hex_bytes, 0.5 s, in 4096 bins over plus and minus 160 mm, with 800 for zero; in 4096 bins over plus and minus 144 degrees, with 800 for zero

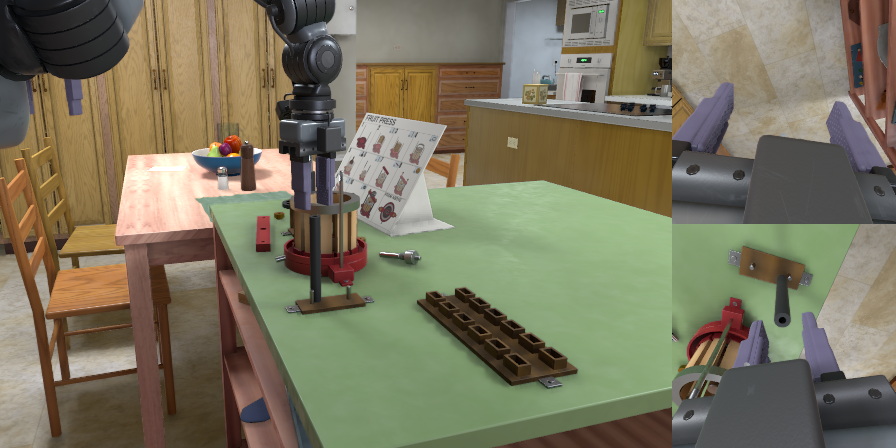R -35 203 880, 0 100 -1, -72 -1 -70, 36. L -545 82 1132, 0 100 0, 98 0 -20, 94. Base. Camera 380, 0 27 96, 100 0 0

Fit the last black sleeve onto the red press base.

80E7FB8938008008009F0800800800800800800000800800800
